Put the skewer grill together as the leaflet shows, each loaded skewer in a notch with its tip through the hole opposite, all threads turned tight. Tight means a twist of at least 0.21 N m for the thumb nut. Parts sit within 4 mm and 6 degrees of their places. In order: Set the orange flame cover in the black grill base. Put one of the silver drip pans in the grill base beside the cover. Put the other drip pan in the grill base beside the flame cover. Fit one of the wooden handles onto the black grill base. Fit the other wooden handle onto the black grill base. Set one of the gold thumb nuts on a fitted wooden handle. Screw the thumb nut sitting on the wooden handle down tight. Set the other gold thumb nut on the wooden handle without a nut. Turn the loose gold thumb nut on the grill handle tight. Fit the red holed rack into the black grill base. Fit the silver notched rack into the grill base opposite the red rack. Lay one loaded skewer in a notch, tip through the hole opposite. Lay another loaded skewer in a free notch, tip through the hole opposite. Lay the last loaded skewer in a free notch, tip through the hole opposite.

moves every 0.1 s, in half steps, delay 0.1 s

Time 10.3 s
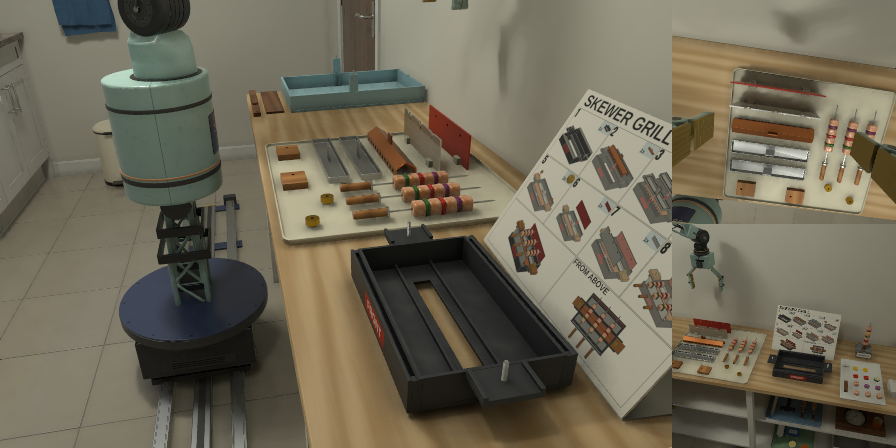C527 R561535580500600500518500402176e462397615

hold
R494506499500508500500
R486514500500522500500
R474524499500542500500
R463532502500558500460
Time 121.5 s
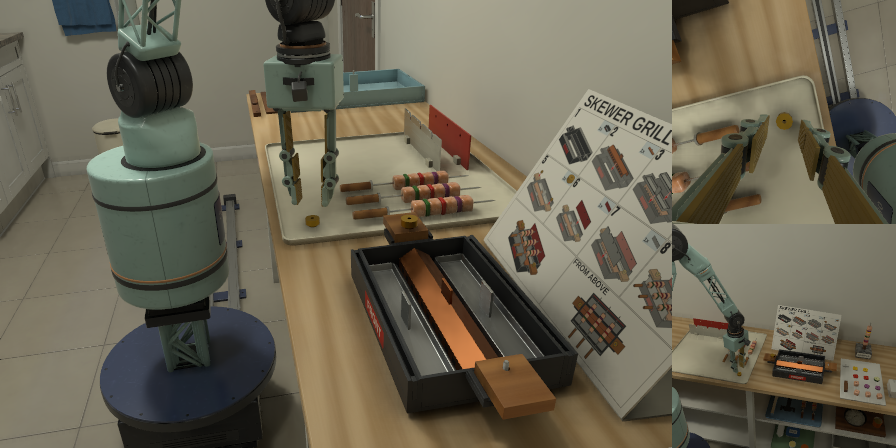C527 R487605487500600500402500521044e443417525

hold
R500500498500500500494
R500510500
R500524502
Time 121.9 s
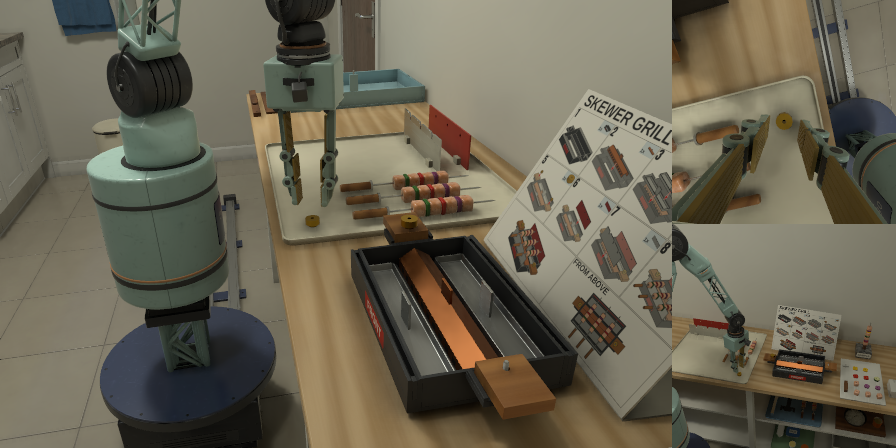C527 R487605487500600500402500521039e443417524

R500534500500502500500
R498536500
R500532500
R500530502
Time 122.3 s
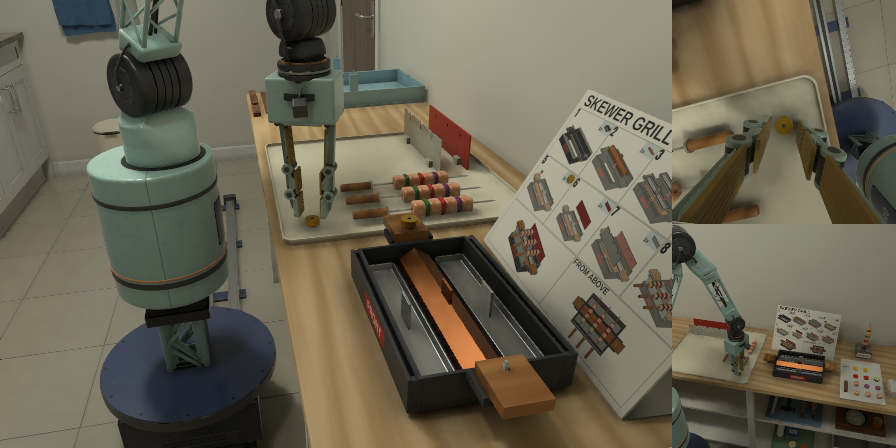C527 R487612487500600500402500522038e448420520

R500520502
hold
hold
R500500500500500500462
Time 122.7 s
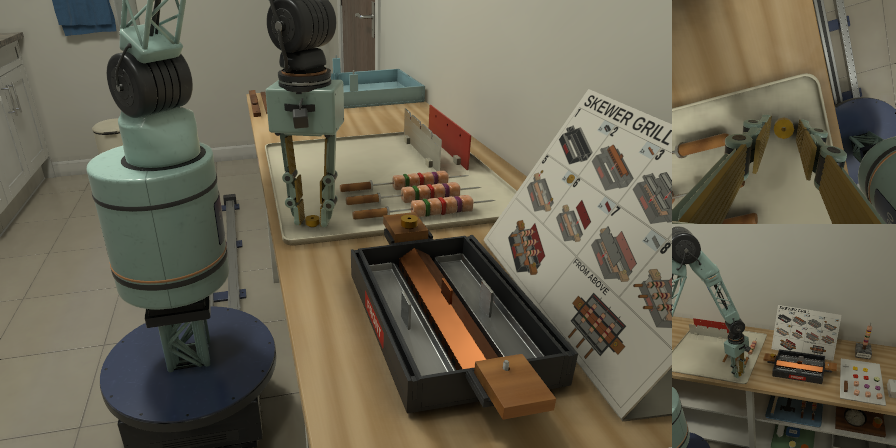C527 R487615487500600500402500522038e452422517

hold
hold
hold
hold
hold
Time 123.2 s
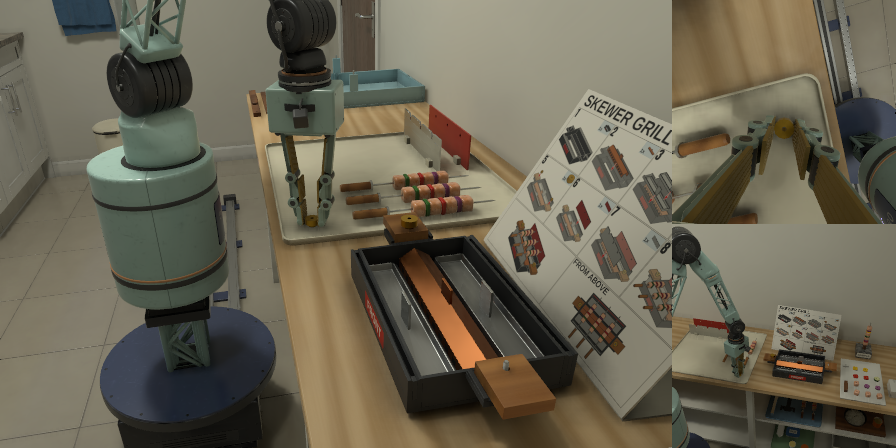C527 R487615487500600500402500522027e452422517

hold
hold
R500480498
R503458492500494500500
R511442473500476500500
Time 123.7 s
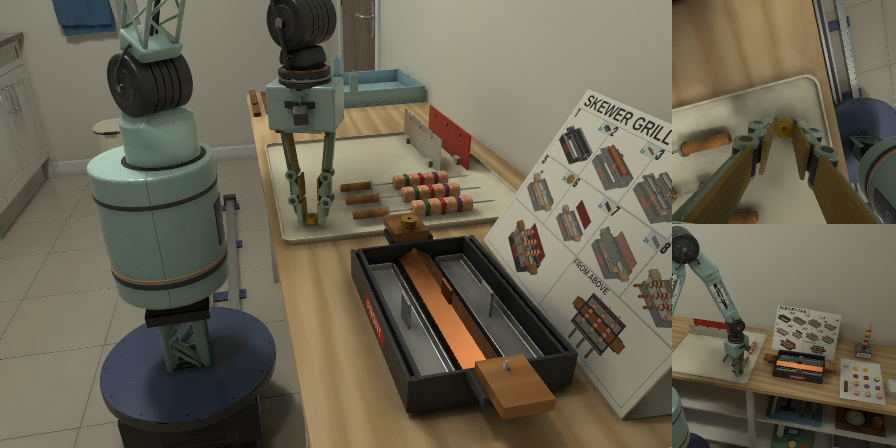C527 R487613487500600500402500521027e450422518

R523442451500456500500
R532452433500442500500
R538464423500434500500
R538476419498430500500
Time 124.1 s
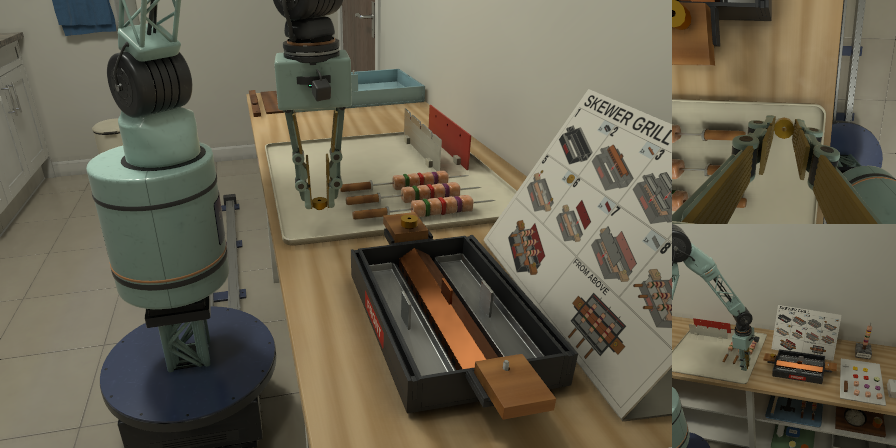C527 R492601476500600501401500487027e444419521

R536480419498430500500
R536484419496430499500
R538484419496430499500
R538484419496430499500
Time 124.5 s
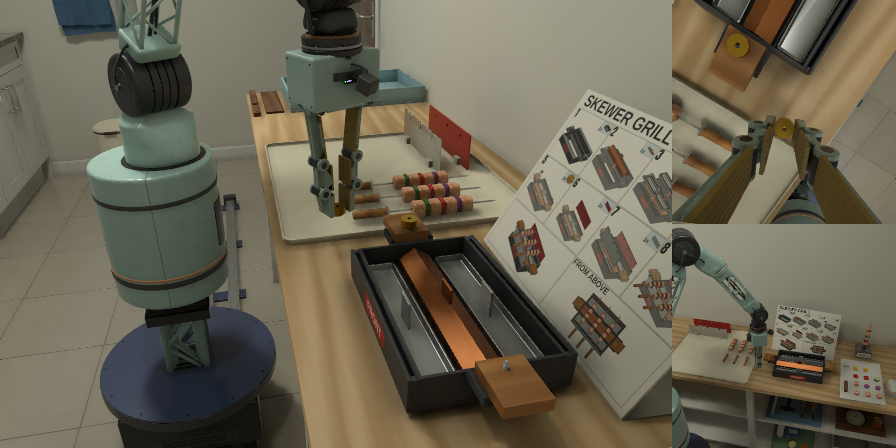C527 R501597459500600501421500438027e447422513

R536486419496430497500
R536486419498430498500
R536486419498428498500
R539486417496428497500
